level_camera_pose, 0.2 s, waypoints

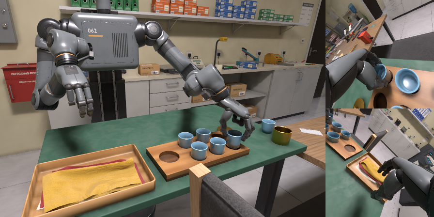R -249 202 565, 0 100 0, 56 0 -83, 61, tips 17 8 124, 27 85 125, 6 86 125, -13 40 67. L 255 310 604, 1 100 0, -93 1 36, 45, tips 18 -17 124, 26 -77 125, 6 -79 124, -13 -42 58. Base. Camera 381, 0 34 94, 100 -1 0
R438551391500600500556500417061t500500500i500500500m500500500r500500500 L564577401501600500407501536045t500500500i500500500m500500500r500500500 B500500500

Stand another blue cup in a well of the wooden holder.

R438551391501600500557499418062 L564580401501600500407501537030t499494499i500502500m500503499
